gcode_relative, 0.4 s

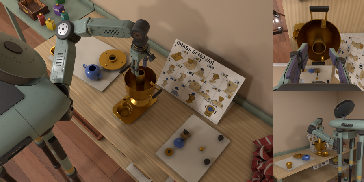R 642 -120 281, 0 0 -100, 100 -2 0, 56. Base. Camera -11 -709 1311, 42 40 -81, 68 -74 -1

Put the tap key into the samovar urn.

M100 (base) -5.6 -25.2 0.0
